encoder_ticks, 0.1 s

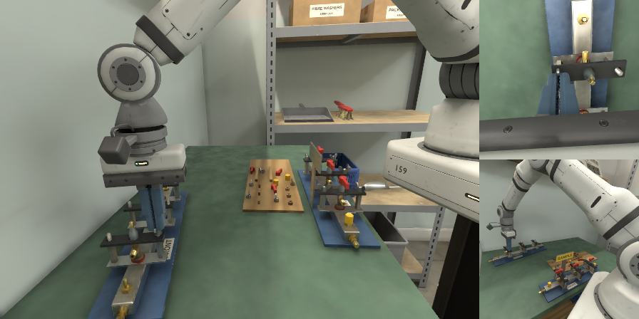R joints 0 50 82 0 48 -82, 691 -3 105, -1 0 -100, 99 -14 -1, 2. Torso joints 601. Base. Camera 643 373 320, -23 -92 -31, -97 25 -3
2051,2620,2978,2048,2598,1114,2,601,0,0,2048

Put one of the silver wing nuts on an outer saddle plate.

2052,2621,2978,2048,2596,1114,27,601,0,0,2048
